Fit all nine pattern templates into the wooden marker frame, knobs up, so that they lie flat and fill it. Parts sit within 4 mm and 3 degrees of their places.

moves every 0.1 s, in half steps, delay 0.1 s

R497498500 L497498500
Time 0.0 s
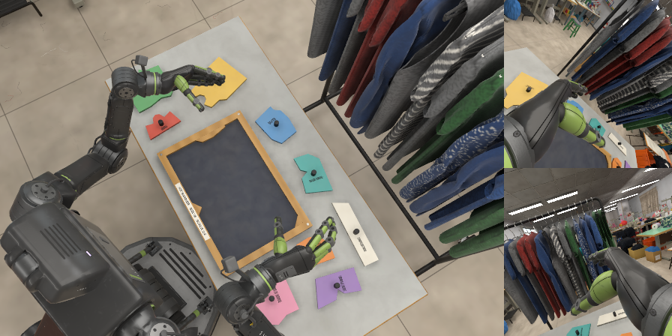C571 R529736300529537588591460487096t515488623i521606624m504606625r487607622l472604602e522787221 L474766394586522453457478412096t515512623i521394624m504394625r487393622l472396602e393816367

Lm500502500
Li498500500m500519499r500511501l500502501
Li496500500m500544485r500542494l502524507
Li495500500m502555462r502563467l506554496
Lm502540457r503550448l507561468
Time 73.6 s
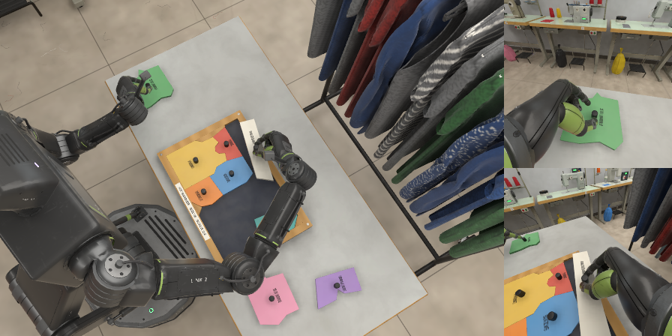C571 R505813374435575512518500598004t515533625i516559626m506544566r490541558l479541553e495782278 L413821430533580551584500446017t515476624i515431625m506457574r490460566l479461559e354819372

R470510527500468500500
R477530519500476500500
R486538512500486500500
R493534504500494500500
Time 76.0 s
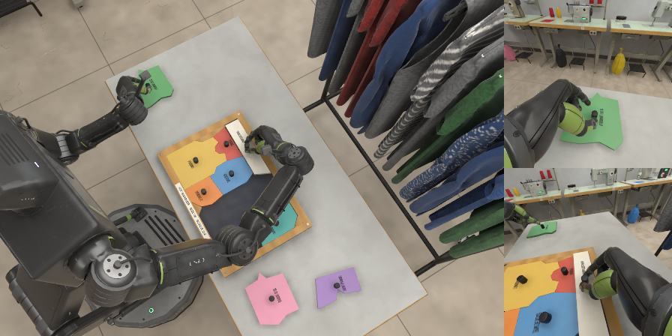C571 R499824379435576498496499600004t515533625i516559626m506544566r490541558l479541553e491782295 L413821430533580551584500446017t515476624i515431625m506457574r490460566l479461559e354819372

R499500499501500499500
R497500500
R497502500
R497504500
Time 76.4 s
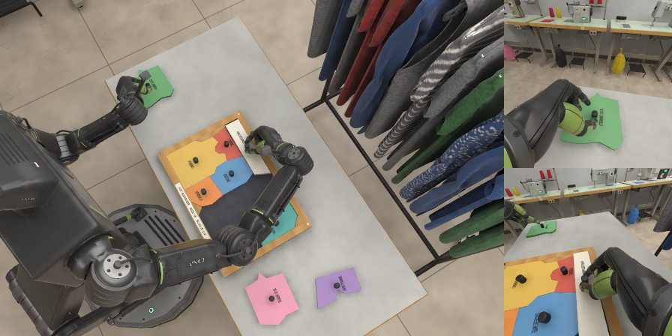C571 R499824379435576499496498600004t515533625i516559626m506544566r490541558l479541553e491782294 L413821430533580551584500446017t515476624i515431625m506457574r490460566l479461559e354819372

R499506499
R500504500
R501502501
R503498503
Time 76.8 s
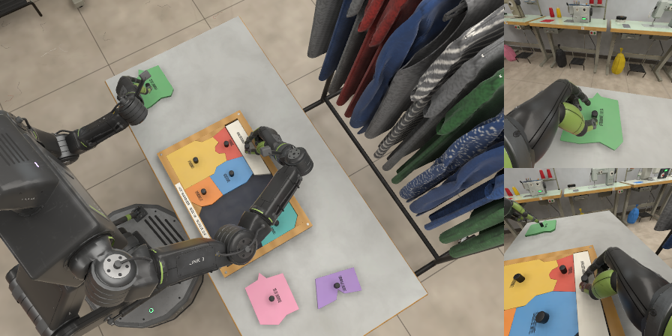C571 R499826379435576498495498600004t515533625i516559626m506544566r490541558l479541553e491782295 L413821430533580551584500446017t515476624i515431625m506457574r490460566l479461559e354819372

R499496504
R495496506
R495498506
R495498506
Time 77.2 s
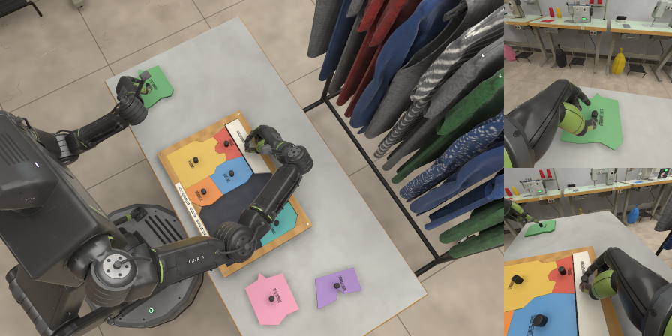C571 R499826381435576498495498600004t515533625i516559626m506544566r490541558l479541553e490782297 L413821430533580551584500446017t515476624i515431625m506457574r490460566l479461559e354819372

R497498506
R499500504
R499504501
R497504500
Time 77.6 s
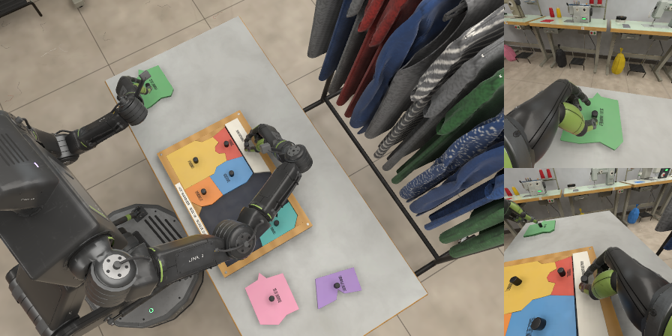C571 R498826382435576498495498600004t516532625i516558626m506544566r490541558l479541553e490782298 L413821430533580551584500446017t515476624i515431625m506457574r490460566l479461559e354819372

R497502500
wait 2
Rt500505499i501496499
Rt499500500i500499500
Rt500498500i500502500
R499502499t500496500i499504500
Rt500494499i499509499m500500502r500500502l500500502
Rt499494499m500501503l500499504
